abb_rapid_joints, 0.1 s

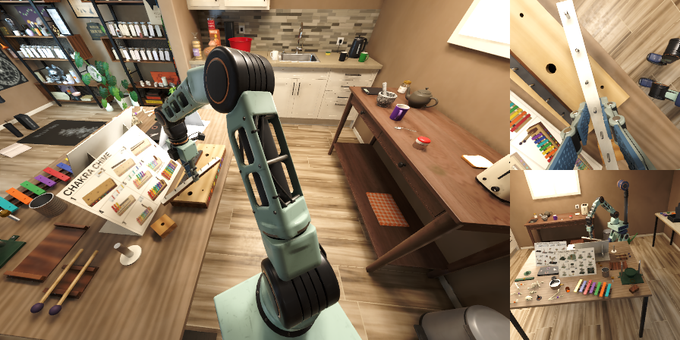R joints 3 38 26 88 -18 58 -93, 559 138 953, -1 1 -100, -86 -51 0, 21. Torso joints 355. Base. Camera -6 101 1493, 64 -29 -71, -42 -91 0
MoveAbsJ [3.5,38.4,26.0,88.3,-18.3,57.7,-93.3], vmax, fine, tool0;
g_MoveTo 21.0;
Set_torso [355.1];
Set_base [0.0,0.0,0.0];

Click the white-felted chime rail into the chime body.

MoveAbsJ [6.8,43.8,27.7,81.3,-21.6,60.1,-107.8], vmax, fine, tool0;
g_MoveTo 0.3;
